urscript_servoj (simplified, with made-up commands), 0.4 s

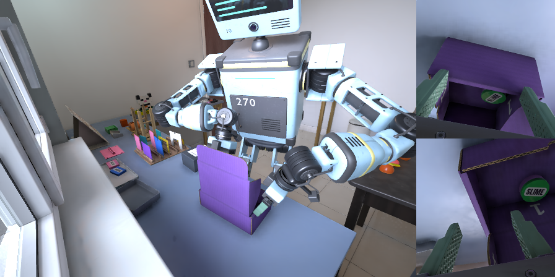R joints 87 22 -90 123 45 -101 107, 396 -56 127, 38 -6 -92, 18 98 1, 62. L joints 78 47 -75 102 87 -68 -50, 449 155 86, -7 -44 -89, 99 -15 0, 90. Torso joints 456. Base. Camera 944 280 552, -76 -51 -41, -53 85 -7
right: servoj([1.5184, 0.3893, -1.5621, 2.1401, 0.7864, -1.7663, 1.8628])
right: rq_move(111)
left: servoj([1.3593, 0.8196, -1.3037, 1.7821, 1.5246, -1.1811, -0.8789])
left: rq_move(46)
set_torso([0.456])
set_base([0.000, 0.000, 0.0000])

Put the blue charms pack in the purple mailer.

right: servoj([1.4742, 0.6671, -1.5211, 2.3168, 0.8075, -1.7728, 1.9895])
left: servoj([1.3471, 0.8098, -1.3192, 1.7659, 1.4989, -1.1710, -0.8818])
set_base([0.000, 0.000, 0.0003])
